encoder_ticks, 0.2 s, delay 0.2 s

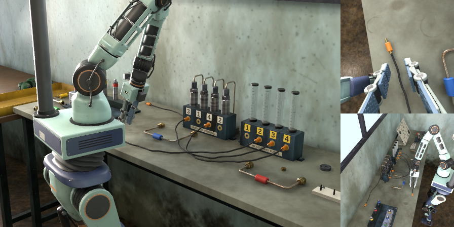R joints 28 36 58 140 -30 16 -54, 285 225 97, -9 37 -92, 97 25 1, 32. Torso joints 431. Base. Camera -597 -1366 700, 54 78 -30, 82 -57 1
2370,2463,2703,3646,1709,2233,1438,32,431,0,0,2048

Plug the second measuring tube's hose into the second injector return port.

2195,2495,2603,3635,1667,2172,1474,32,431,0,0,2048
